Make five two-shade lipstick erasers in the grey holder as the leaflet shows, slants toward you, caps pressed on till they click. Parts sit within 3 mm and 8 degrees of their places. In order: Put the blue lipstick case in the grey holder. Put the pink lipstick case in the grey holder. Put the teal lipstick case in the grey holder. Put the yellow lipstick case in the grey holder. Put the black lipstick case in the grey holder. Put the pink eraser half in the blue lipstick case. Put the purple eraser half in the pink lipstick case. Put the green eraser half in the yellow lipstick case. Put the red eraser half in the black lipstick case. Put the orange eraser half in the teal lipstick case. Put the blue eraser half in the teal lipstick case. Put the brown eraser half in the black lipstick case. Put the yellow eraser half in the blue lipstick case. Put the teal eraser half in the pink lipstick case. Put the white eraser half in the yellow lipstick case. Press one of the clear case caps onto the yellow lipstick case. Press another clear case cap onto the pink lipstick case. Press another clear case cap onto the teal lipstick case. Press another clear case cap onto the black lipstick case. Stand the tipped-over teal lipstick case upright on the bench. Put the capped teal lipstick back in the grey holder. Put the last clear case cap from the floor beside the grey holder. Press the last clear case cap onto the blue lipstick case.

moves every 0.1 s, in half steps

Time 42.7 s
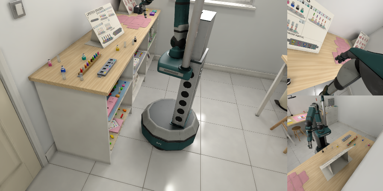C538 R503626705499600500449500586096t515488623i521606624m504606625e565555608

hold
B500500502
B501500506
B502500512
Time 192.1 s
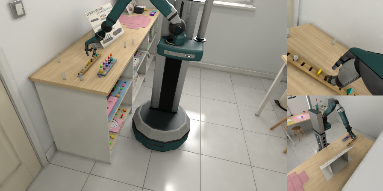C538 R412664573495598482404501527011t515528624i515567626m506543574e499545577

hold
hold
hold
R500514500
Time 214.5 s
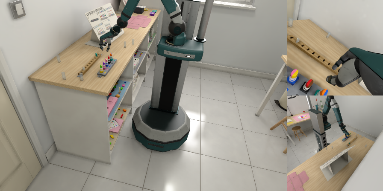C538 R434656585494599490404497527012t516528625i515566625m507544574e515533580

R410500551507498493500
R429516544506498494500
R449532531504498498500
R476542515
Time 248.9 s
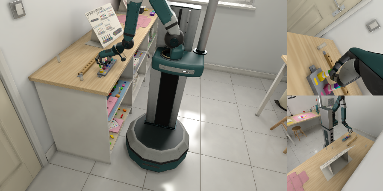C538 R439662538472594522404474489000t509537622i520538618m511566625e501534531

hold
hold
R493530500
R491524499
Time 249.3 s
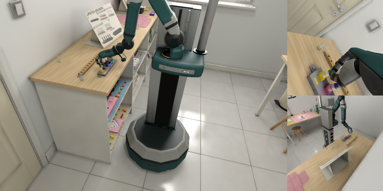C538 R439662538472593522404474489000t509537622i520538618m511566624e501534531

R491518499
R491512499
R491508499
R493504500
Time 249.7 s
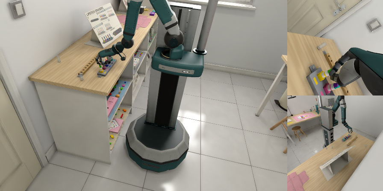C538 R439662538474594521404476489000t509537622i519539618m511566626e503533531

hold
hold
hold
R497502501500500500500
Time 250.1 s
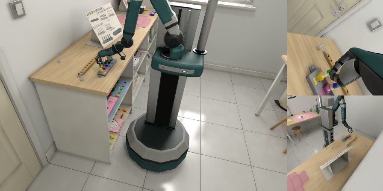C538 R439661538475594521403477490000t509538622i519539618m511566627e504533530

hold
hold
hold
R498500499500500500500
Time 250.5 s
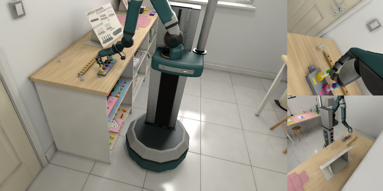C538 R439661538474594521404476489000t509538622i519540618m512567627e504532530

hold
Rt510530485i500496499m493471486
R497504501
Rt509529485i501497499
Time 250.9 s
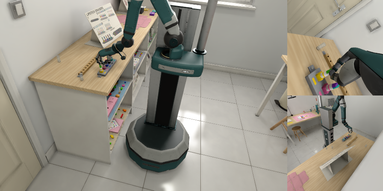C538 R439660538474594522404476489000t510539622i520540620m508567628e504532530

R500500500500500500500i500497498
Rt507528485i500498498
Rt506527486i500500499m498470485
Rt505527486
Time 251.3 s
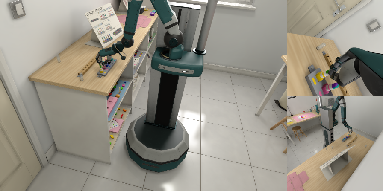C538 R439660538474594522404476489000t511540621i522540619m507568628e504532530

Rt502516493i501500500m499480492
Rt499501499i501501500m498496499
Rt498496500i502503501m499501500
Rt499495500i503505501m499504500
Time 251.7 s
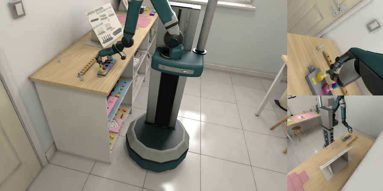C538 R439660538474594522404476489001t510538621i522541619m507568629e504532530

Rt500491501i505512502m499506499
Rt503485502i505520504m499509497
Rt504488502i502521504m500503497
Rt504493502i499517504m500498498
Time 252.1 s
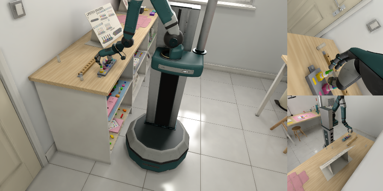C538 R439660538474594522404476489029t512524623i528561623m506576626e504532530

hold
Ri498505501m500496500
R497500501498502496500t502501500i497502500
R490500501489508491500i498501500
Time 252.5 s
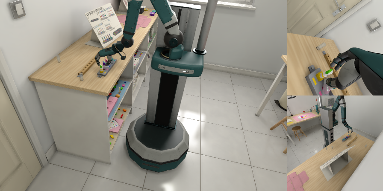C538 R439660538475594521403477489033t514522624i525570625m506571626e505532530

R487498501484514485500
R488488504482516484500
R490480505482518484500
R492478505482518484500
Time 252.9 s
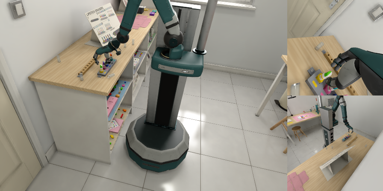C538 R437658538488599511401487503032t515523624i524570625m506570626e509530530

R492478505483518482500
R492480505485516486500
R495486504489512488500
R499492502494506494500
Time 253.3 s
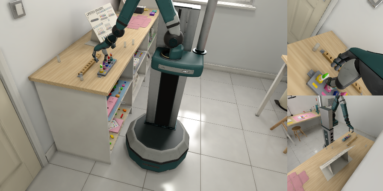C538 R436655539498600502401498514032t515523624i524570625m506570626e512528530

hold
R500500500500500500500
Rt500504500i500495500m500494500
hold
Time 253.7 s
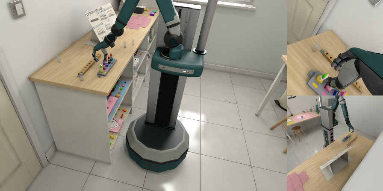C538 R436654539500600500401500516031t515524624i524570625m506569626e513528530

Rt500504500i500495500
Rt500503500i500495500m500494499
Rt500503500i500495500m500494500
Rt500503500i500495500
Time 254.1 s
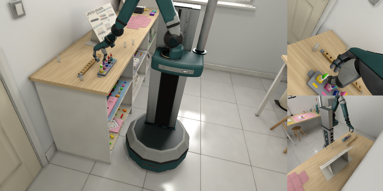C538 R436654539500600500401500516019t515528624i524563625m506561625e513528530

Rt500504500i500495500m500495500
Rt500504500i500495500m500495500
Rt500504500i500495500m500494500
Rt500504500i500494500m500495500
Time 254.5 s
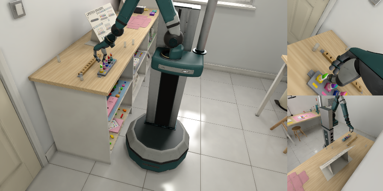C538 R436654539500600500401500516009t516532624i524557626m506555626e513528530

Rt500504500i500494500m500495500
Rt499504501i500495500
Rt499504500
Rt500505500
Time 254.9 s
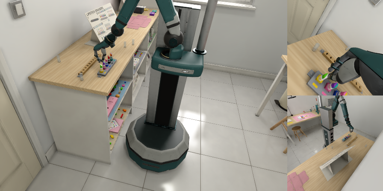C538 R436654539500600500401500516000t515537625i524551626m506551626e513528530

R500504500t500506500
R500512500t500503499i499498499m500498499
R500516500t501508497i498496498m500496498
R500516500t501511496i498494498m499494497
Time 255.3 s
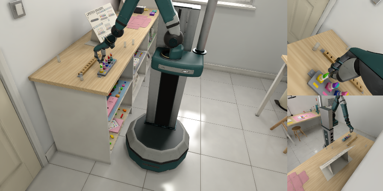C538 R436656539500600500401500516000t515541624i524550625m506550625e511529530

R500514500t501509497i499496499m499496498
R500512500t500503499i500499499m500499499
R500512500i500499499
R500512500
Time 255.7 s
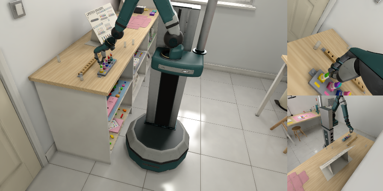C538 R436659539500600500401500516000t515541624i524550625m506550625e508530531

R500512500
R500510500
R500510500
hold
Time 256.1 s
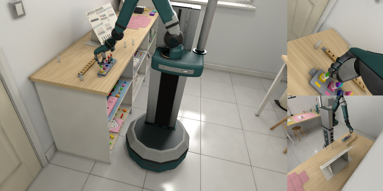C538 R436661539499600500401499516000t515541624i524550625m506549624e507531531

hold
R503496499
R503482499
R500470500
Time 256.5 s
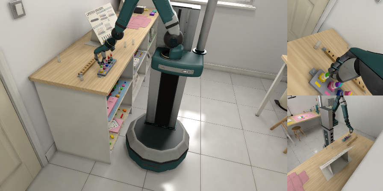C538 R436659539500600500401500516000t515541624i524550625m506550625e508530531

R500468500
R500480500
hold
hold
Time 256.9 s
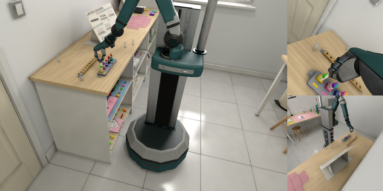C538 R436655539500600500401500516000t515541624i524550625m506550625e512528530

hold
R501482498
R503464495
R516452472499494494500
